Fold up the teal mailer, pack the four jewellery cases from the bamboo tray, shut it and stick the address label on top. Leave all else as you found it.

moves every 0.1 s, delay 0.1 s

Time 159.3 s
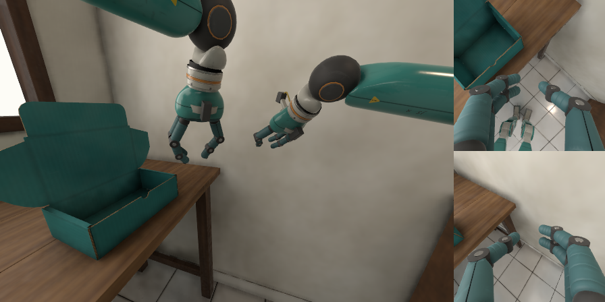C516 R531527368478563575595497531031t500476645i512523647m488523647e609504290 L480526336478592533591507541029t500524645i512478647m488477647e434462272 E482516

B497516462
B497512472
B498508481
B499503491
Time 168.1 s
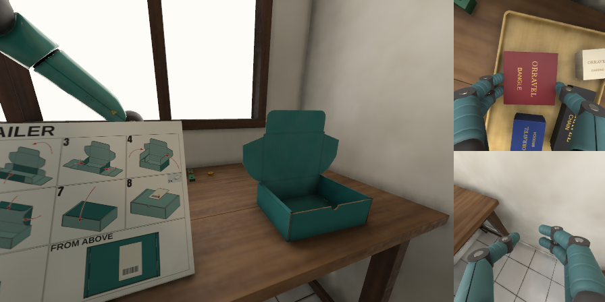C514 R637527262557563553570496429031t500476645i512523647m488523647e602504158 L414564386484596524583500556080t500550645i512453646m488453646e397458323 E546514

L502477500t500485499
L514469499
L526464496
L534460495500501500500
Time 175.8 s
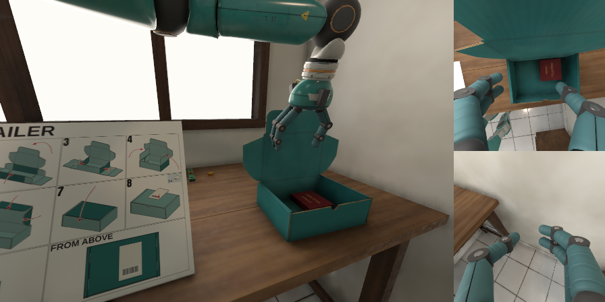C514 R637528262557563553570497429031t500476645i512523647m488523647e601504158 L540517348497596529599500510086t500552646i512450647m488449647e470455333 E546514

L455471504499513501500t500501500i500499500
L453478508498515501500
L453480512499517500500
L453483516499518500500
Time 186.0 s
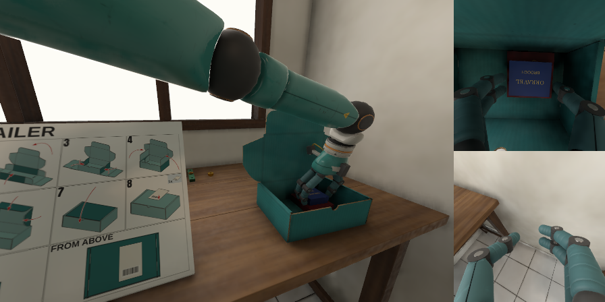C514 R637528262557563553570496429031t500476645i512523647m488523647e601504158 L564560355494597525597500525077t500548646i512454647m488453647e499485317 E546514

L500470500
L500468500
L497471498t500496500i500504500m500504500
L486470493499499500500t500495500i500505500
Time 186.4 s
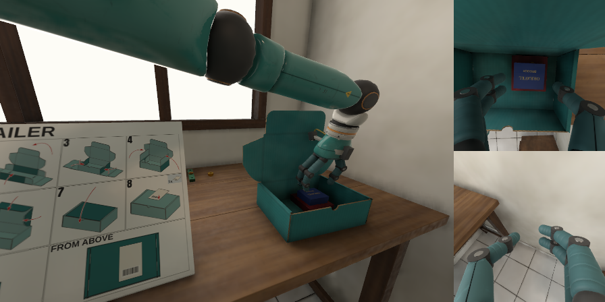C514 R637528262557563553570496429031t500476645i512523647m488523647e601504158 L564548355494596526597499525077t500548646i512454647m488453647e497478319 E546514

L474466487m500504500
L465464485t500496500i500505500m500505500
L461464484499500500500t500499500i500501500m500501500e459468521
L460465486498499501500t500495499i500504499m500504499
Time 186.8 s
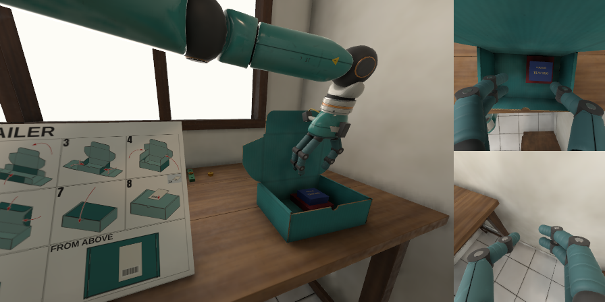C514 R637528262557563553570497429031t500476645i512523647m488523647e601504158 L554534350494597525597499526067t500543646i512459647m488458647e484466328 E546514

L459467488497499501500t500499500i500501500m500501500
L458468492498499500500t500493499i500505499m500505499
L455470495498498500500t500500501i500500501m500501500
L454471500497498500500t500501500
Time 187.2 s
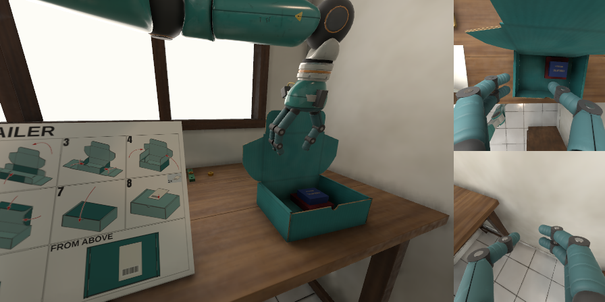C514 R637527262557563553570497429031t500476645i512523647m488523647e601504158 L537519345495597523596499526061t500539645i512461646m488461646e466455334 E546514

L453474505497498500500i500498500
L453478512496498500500
L454482519496498499500
L455489527496498499500
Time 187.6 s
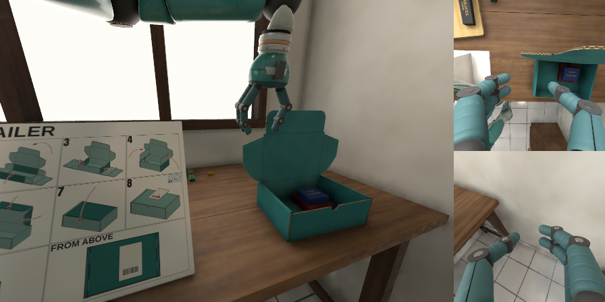C514 R637528262557563553570497429031t500476645i512523647m488523647e601504158 L516508347495598519596499529062t500540645i512461647m488462646e445449336 E546514

L458495532496498499500
L460504534496497500500e468501495
L461512534496497500500
L461519531497498499500
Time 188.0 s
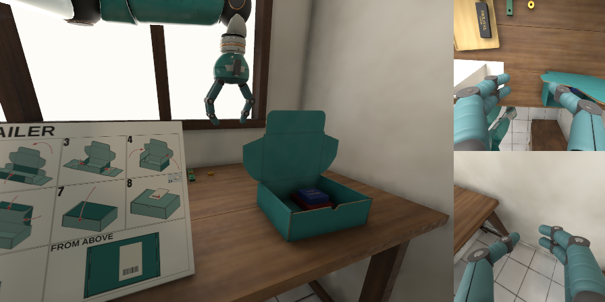C514 R637527262557563553570496429031t500476645i512523647m488523647e602504158 L497505359496599513595499533062t500540645i512461646m488462646e427449334 E546514

L460525527498498499500
L461530521
L460533516499499500500
L461535512499499499500
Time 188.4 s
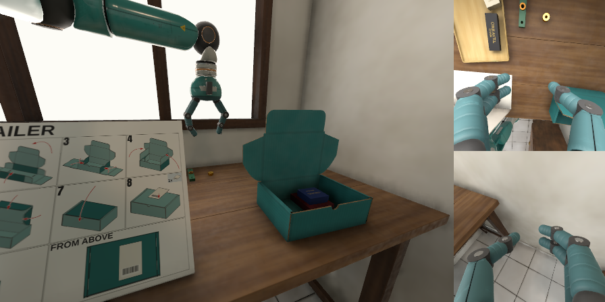C514 R637527262557563553570496429031t500476645i512523647m488523647e602504158 L480515371497600509594500535062t500540645i512461646m488462646e416453331 E546514

L461536509499499499500
L461536507
L461536505499499500500
L463535503
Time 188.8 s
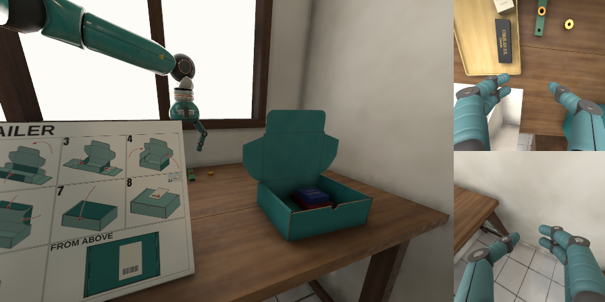C514 R637527262557563553570497429031t500476645i512523647m488523647e602504158 L462531375497600508593500536062t500540645i512461646m488462646e406455328 E546514

L463535502
L467532501
L471528500
L482516500
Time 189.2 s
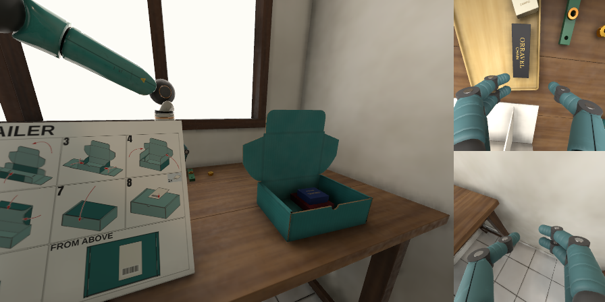C514 R637527262557563553570497429031t500476645i512523647m488523647e602504158 L447546376497600507593500537062t500540645i512461646m488462646e400457324 E546514

hold
hold
L501500500
hold
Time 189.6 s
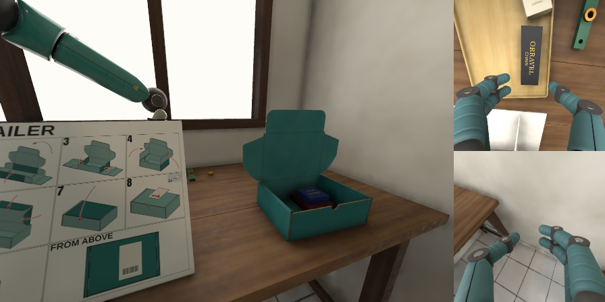C514 R637527262557563553570496429031t500476645i512523647m488523647e602504158 L442550376497600507593500537062t500540645i512461646m488462646e399457324 E546514

hold
L501516501
L501531501
L501533500
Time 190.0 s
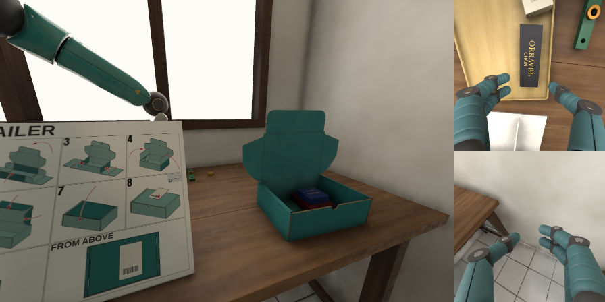C514 R637527262557563553570496429031t500476645i512523647m488523647e602504158 L442555376497600507593500537062t500540645i512461646m488462646e400458325 E546514

L500525500t500496500i500504500m500504500e510508508
L500514500t500488500i500512500m500512500
L500505500500500499500t500488500i500512500m500512500
Lt500488500i500512500m500512500
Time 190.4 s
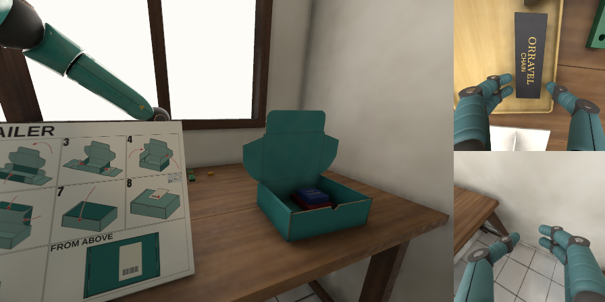C514 R637527262557563553570496428031t500476645i512523647m488523647e602504158 L443564377498600507593500537049t500533645i512467647m488468647e403462328 E546514

Lt500489500i500512500m500511500
Lt500497499i500501499m500502499
Lt500493497i500504498m500505498
Lt500488495i500508497m500508497
L500496500
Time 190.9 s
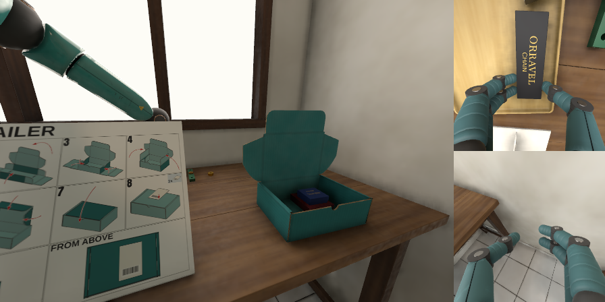C514 R637527262557563553570496429031t500476645i512523647m488523647e602504158 L442564376498600507593499537038t500528646i512472646m488473647e403462328 E546514

L500491500t500487497i500510498m500510498
L501484500
L503477501
L514471503
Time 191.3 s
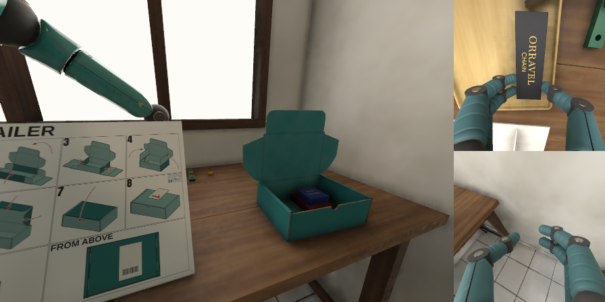C514 R637527262557563553570496429031t500476645i512523647m488523647e602504158 L443561376498600507593499537037t500527645i512473646m488473646e402461327 E546514

L527468504
L536465504
L538464503500501501500
L539464501
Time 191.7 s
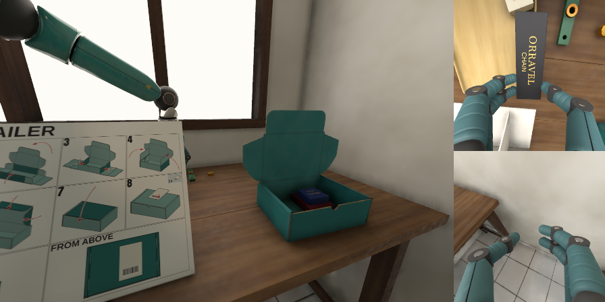C514 R637527262557563553570496428031t500476645i512523647m488523647e602504158 L453547378498600507593499537037t500527645i512473646m488473647e404458327 E546514

L540465498
L540466493500501500500e519493507
L540468487e521492507
L539472479500501500500e517493505
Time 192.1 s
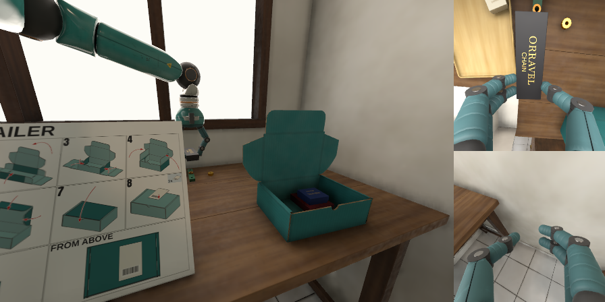C514 R637527262557563553570496428031t500476645i512523647m488523647e602504158 L470532377498600507593500536037t500527645i512473646m488473647e412456331 E546514

L537476472500502500500e516493504
L532483464
L528487459500502500500
L524495454499502500500
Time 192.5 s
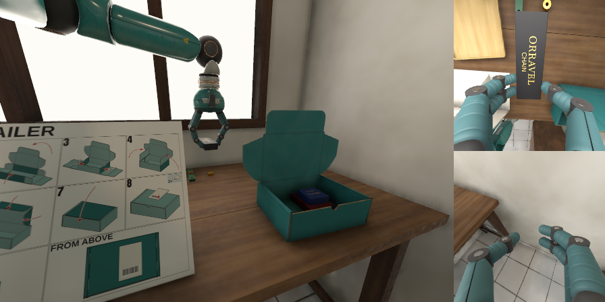C514 R637527262557563553570496428031t500476645i512523647m488523647e601504158 L486521365498600507594500534037t500527645i512473646m488473647e419453333 E546514

L522498452499502500500
L521500451
L521503452500502500500e518497504
L525506454e526497505
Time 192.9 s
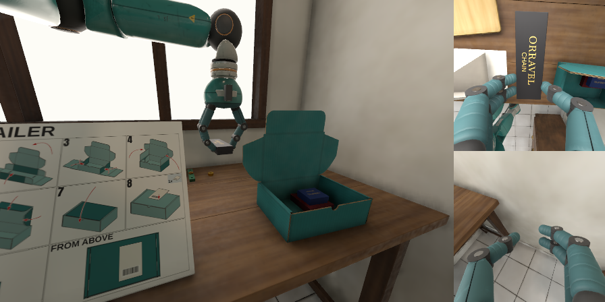C514 R637528262557563553570496428031t500476645i512523647m488523647e601504158 L496520344498600507595500531037t500527645i512473646m488473647e424453334 E546514

L529508458499502500500e534500506
L536510467499502500500e543502505
L542515476500502500500
L547518489
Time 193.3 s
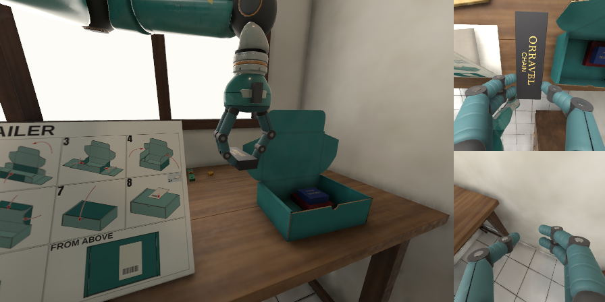C514 R637527262557563553570496428031t500476645i512523647m488523647e602504158 L509523327498600507596500528037t500527645i512473646m488473647e438452336 E546514

L547520502500501500500
L546520513
L544521519500501499500
L541521523500501499500
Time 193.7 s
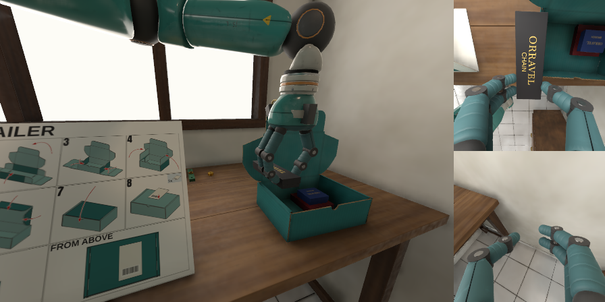C514 R637527262557563553570496428031t500476645i512523647m488523647e602504158 L530531326497600507596501527037t500527645i512473646m488473647e460458336 E546514

L537519525
L531517523
L525514520
L514508512
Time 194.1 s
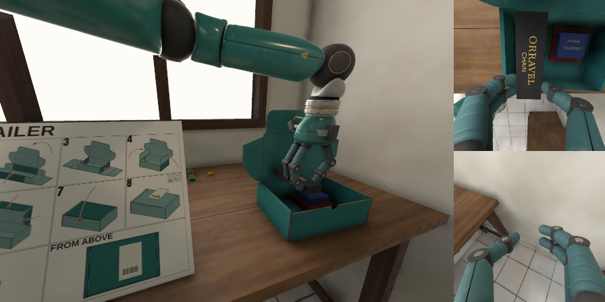C514 R637527262557563553570496428031t500476645i512523647m488523647e602504158 L546540336498600506597501526037t500527645i512473646m488473647e474466333 E546514

hold
L500499501
hold
L500502501
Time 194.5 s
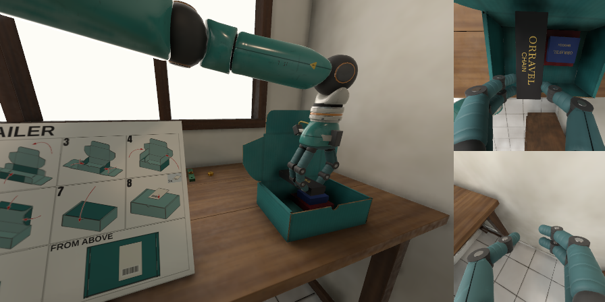C514 R637527262557563553570496429031t500476645i512523647m488523647e602504158 L550542339498600507597500526037t500527645i512473646m488473647e478468332 E546514

L501513501
L501525501
L501532501500501500500
L501532500
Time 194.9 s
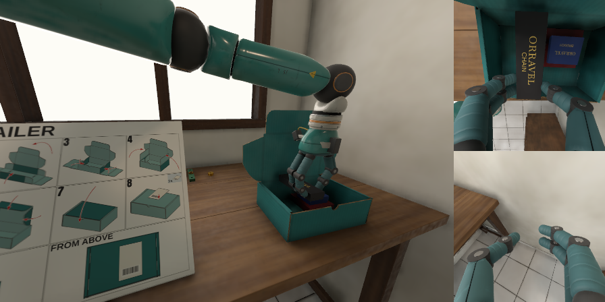C514 R637527262557563553570496429031t500476645i512523647m488523647e602504158 L550547340498600507597500526037t500527645i512473646m488473647e479471332 E546514

L501530500
L501528500
L500523501e504510497
L500517500t500491497i500508498m500508498
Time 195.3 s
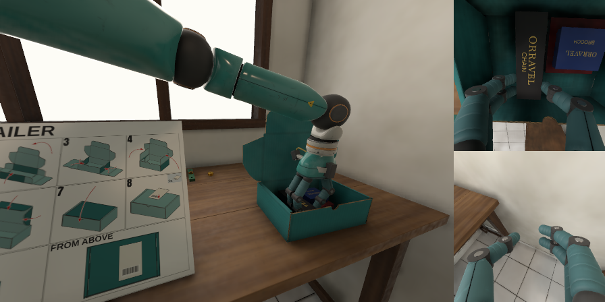C514 R637527262557563553570496429031t500476645i512523647m488523647e602504158 L550561340498600507597500525037t500527645i512473646m488473647e481479331 E546514

L500508500t500497499i500503499m500503499
Lt500501500i500499500m500499500
Lt500502500i500498500m500498500
Lt500503500i500497500m500497500
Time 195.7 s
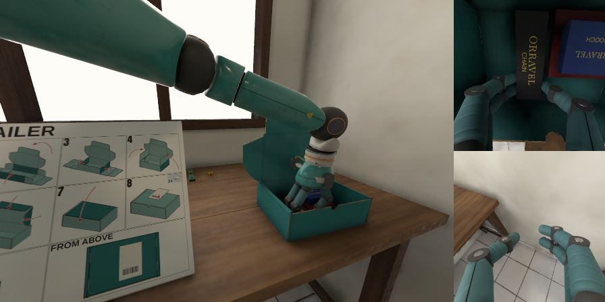C514 R637527262557563553570496429031t500476645i512523647m488523647e602504158 L550565340498600507597500525040t500528645i512472646m488472647e482481330 E546514

Lt500504500i500496500m500496500
Lt500507500i500494500m500494500
Lt500505500
hold
hold
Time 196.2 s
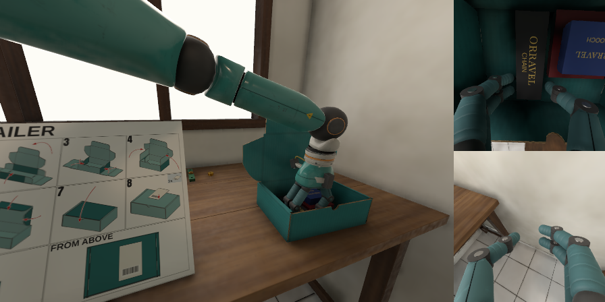C514 R637527262557563553570496429031t500476645i512523647m488523647e602504158 L550565340498600507597500525051t500535645i512466646m488467647e481481330 E546514

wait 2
L500496500
L500489500
L500478500
L500467500
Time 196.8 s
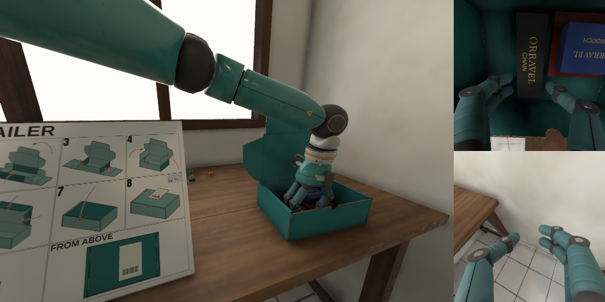C514 R637527262557563553570496429031t500476645i512523647m488523647e602504158 L550563340498600507597500525053t500535645i512465646m488466647e481480330 E546514

L500458500
L498452500t500505500i500496500m500496500
L487453495500499500500t500506500i500495500m500494500
L475456492500498500500m500495500
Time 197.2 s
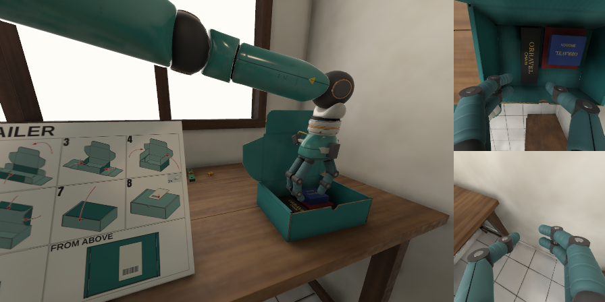C514 R637527262557563553570496429031t500476645i512523647m488523647e602504158 L550546340499600507597500525055t500536645i512464646m488465647e478470332 E546514

L468457493500497501500t500502500
L465459497500497501500
L463460502500496501500
L461463507500495501500
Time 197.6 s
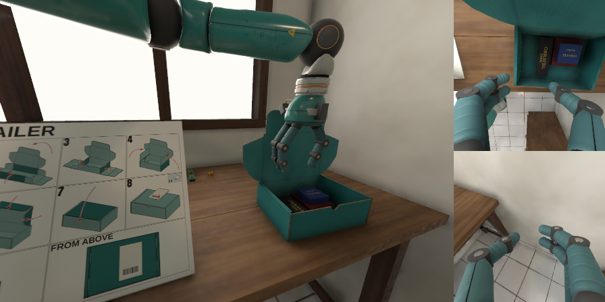C514 R637527262557563553570497429031t500476645i512523647m488523647e602504158 L537527337498600508596499529063t500541645i512461646m488460647e464458335 E546514

L460467512500495501500e461480501
L459471517501495501500e461483499
L458475523501494501500e461488498
L458480528501493501500
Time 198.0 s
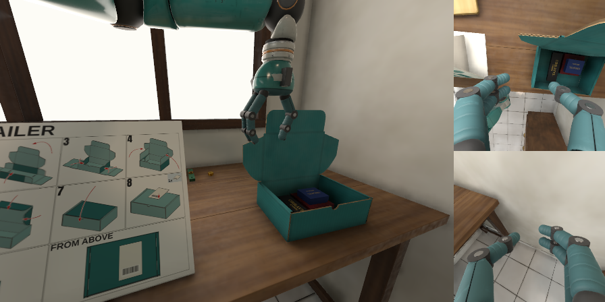C514 R637527262557563553570497429031t500476645i512523647m488523647e602504158 L519512342497600509593500536064t500541645i512460646m488460646e447450336 E546514

L457486531501493501500
L458490533501493501500
L459495534501493501500
L459500535501493501500
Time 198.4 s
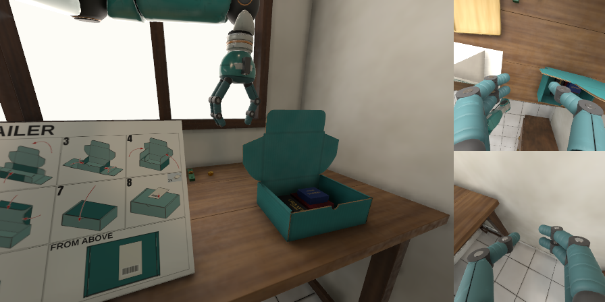C514 R637527262557563553570496429031t500476645i512523647m488523647e602504158 L501505355495599510589500545064t500541645i512460646m488460646e430448334 E546514

L459504535501493501500
L459508535501494501500
L460513534501494501500e480503494
L460517533502495501500e483504495
